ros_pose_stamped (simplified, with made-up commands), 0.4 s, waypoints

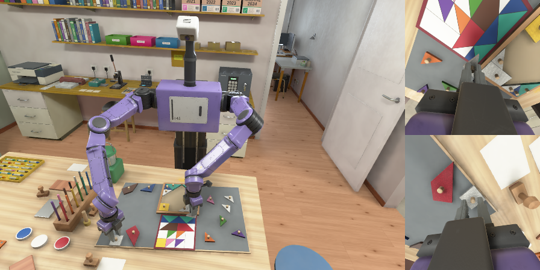R 588 -283 49, 0 0 -100, 87 -50 0, 23. L 467 47 74, 0 0 -100, -89 -46 0, 10. Base. Camera 1161 67 907, -86 1 -51, -1 100 4
right_pose: {position: {x: 0.5884, y: -0.2835, z: 0.0494}, orientation: {x: -0.866, y: -0.499, z: 0.000, w: 0.001}}
right_gripper: {position: 0.0230}
left_pose: {position: {x: 0.4670, y: 0.0472, z: 0.0736}, orientation: {x: -0.854, y: 0.521, z: -0.001, w: 0.001}}
left_gripper: {position: 0.0102}
base: {forward: 0.0000, left: 0.0000, turn_left: 0.000}

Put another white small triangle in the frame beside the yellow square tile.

right_pose: {position: {x: 0.5884, y: -0.2833, z: 0.0497}, orientation: {x: -0.866, y: -0.499, z: 0.000, w: 0.001}}
left_pose: {position: {x: 0.4169, y: -0.0338, z: 0.0671}, orientation: {x: -0.900, y: 0.436, z: -0.001, w: -0.002}}
left_gripper: {position: 0.0081}
